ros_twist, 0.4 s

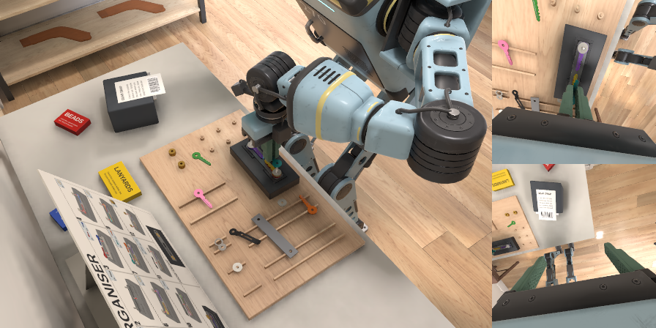R 438 -249 339, 0 0 -100, 0 -100 0, 110. L 417 202 87, 0 1 -100, -100 -1 0, 6. Base. Camera 800 732 860, -33 -54 -78, -84 55 -3

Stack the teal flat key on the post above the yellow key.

right_twist: {linear: {x: 0.000, y: 0.000, z: 0.000}, angular: {x: 0.00, y: 0.00, z: 0.00}}
right_gripper: {position: 0.110}
left_twist: {linear: {x: 0.000, y: 0.000, z: -0.041}, angular: {x: 0.00, y: 0.00, z: 0.00}}
left_gripper: {position: 0.000}
cmd_vel: {linear: {x: 0.000, y: 0.000}, angular: {z: 0.000}}
